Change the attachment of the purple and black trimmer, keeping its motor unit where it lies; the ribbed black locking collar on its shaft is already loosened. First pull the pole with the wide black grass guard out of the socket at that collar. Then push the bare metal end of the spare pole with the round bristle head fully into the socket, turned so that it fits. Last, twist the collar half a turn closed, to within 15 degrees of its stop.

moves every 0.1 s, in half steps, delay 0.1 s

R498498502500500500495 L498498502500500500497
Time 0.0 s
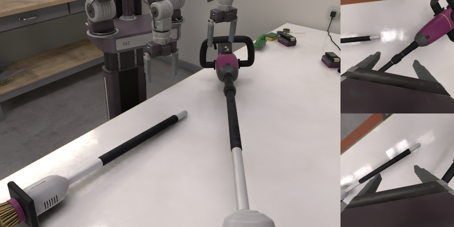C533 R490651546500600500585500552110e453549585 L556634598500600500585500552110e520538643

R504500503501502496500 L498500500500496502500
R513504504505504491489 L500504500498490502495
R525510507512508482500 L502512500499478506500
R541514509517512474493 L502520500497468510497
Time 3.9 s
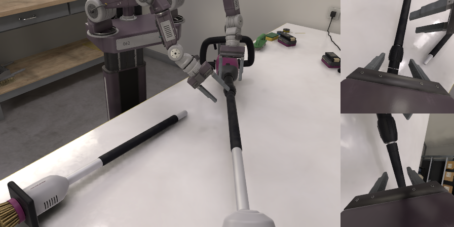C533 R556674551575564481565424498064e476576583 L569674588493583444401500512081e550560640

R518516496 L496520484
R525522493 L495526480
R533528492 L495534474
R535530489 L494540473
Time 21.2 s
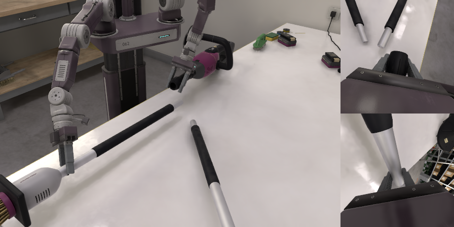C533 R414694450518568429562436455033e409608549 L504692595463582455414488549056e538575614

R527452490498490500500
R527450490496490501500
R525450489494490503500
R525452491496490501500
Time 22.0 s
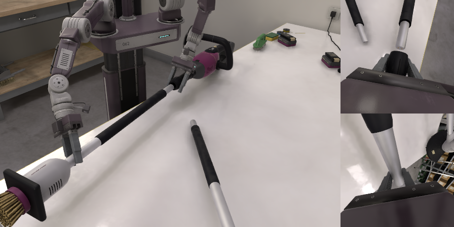C533 R423679446528568432568436465033e411602549 L504692595463582455414488549056e538575614

hold
hold
hold
hold
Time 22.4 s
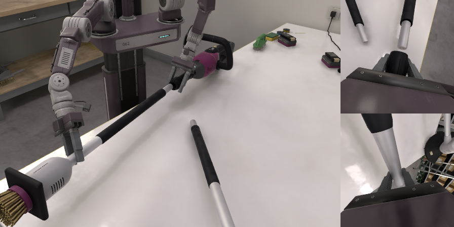C533 R425677445529567432569436467033e411602549 L504692595463582455414488549056e538575614

hold
hold
hold
R499488506
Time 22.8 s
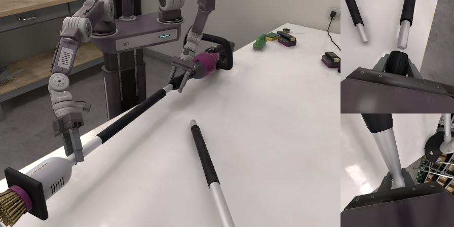C533 R425677445529567432569436467033e412602549 L504692595463582455414488549056e538575614

hold
hold
R501488506
hold
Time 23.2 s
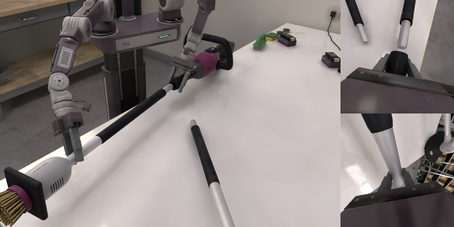C533 R424677445529567432569436466033e411601549 L504692595463582455414488549056e538575614

hold
L499494504
L496492503
L494492497
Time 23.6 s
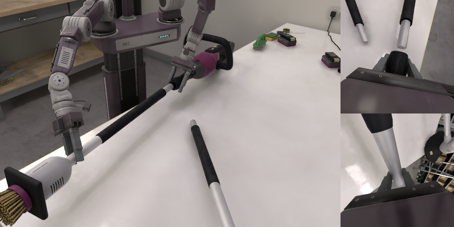C533 R425677445529567432569436466033e412601549 L504692595463582455414488549056e537575614

L493492495
L493492495
L496494497
hold
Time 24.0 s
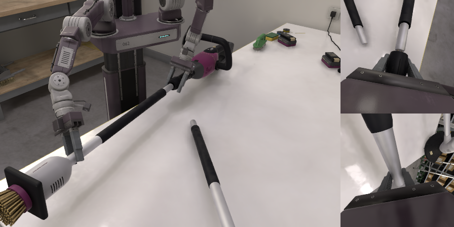C533 R425677445529567432569436466033e412601549 L502691594463582455414488549056e535574613

hold
hold
L503494504
hold
L500494500
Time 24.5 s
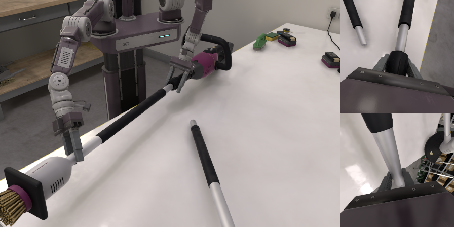C533 R425677445529567432569436466033e412601549 L502691593463582455414488549056e534573613

L496494497
L493494495
L495494493
L495494493
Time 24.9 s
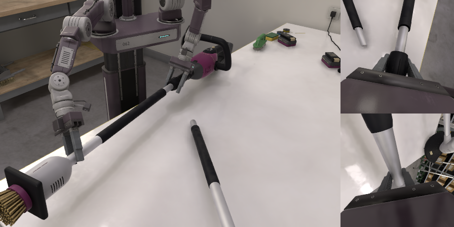C533 R425677445529567432569436466033e412601549 L501691592464582456414488549056e532573612

L495496495
hold
L501492504
hold
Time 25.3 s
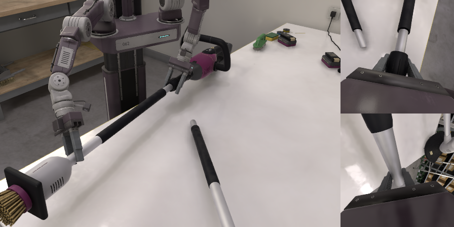C533 R425677445529567432569436466033e412601549 L500691590464582456414488549056e530572611

hold
hold
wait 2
L505496509
L506496511502498500500
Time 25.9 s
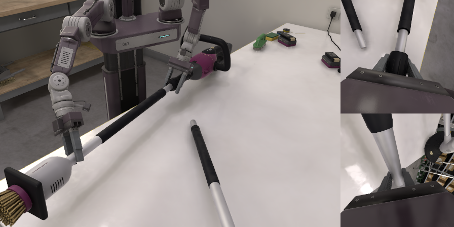C533 R425677445529567432569436466033e412601549 L500690589464582455414488549056e530572611

L506496511
hold
L501496508
hold
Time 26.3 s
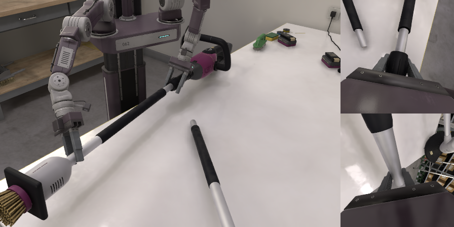C533 R425677445529567432569436466033e412601549 L501690590464582455413488549056e531572612

L501496506
R501490508
R504492512 L503496508
R509490519 L503496510
R514492526 L504498512
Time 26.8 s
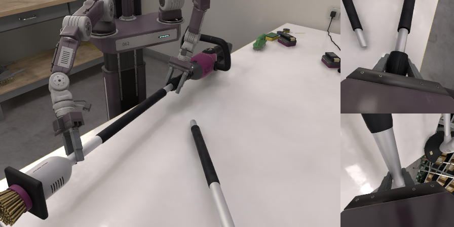C533 R425677445529567432569436466033e412600549 L501691590464582456413488549056e531572612

R517490534 L506498513
R520494542 L506498513
R522494545 L506498513
R522496547 L506498515
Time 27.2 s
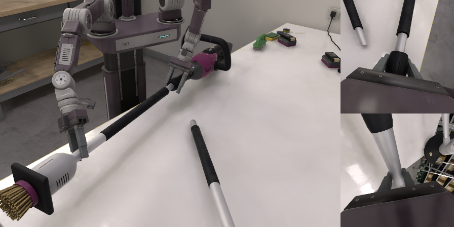C533 R428677450528567431569436466033e413593549 L501691592464582456413488548056e532573612

R523494549 L506498515
R525494549 L506500513
R522494545 L506500513
R522494542 L506498513
